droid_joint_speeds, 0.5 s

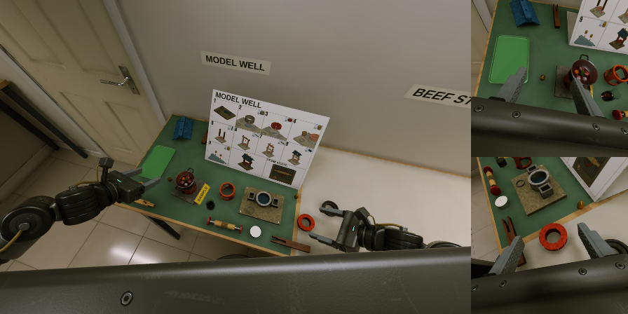R joints -42 53 2 127 -32 -7 -150, 277 -285 71, 47 64 -61, 81 -59 0, 87. L joints -7 54 -14 132 -35 -36 -116, 438 278 144, 68 -40 -62, -50 -87 1, 71. Torso joints 874. Base. Camera 121 -3 708, 56 -3 -83, -5 -100 0

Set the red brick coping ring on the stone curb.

[0.01, 0.01, 0.00, 0.00, -0.01, 0.00, 0.01, 0.21, -0.36, 0.07, 0.29, -0.22, 0.30, 0.17, -0.09, 0.35, 0.000, 0.000, 0.000, 0.000]
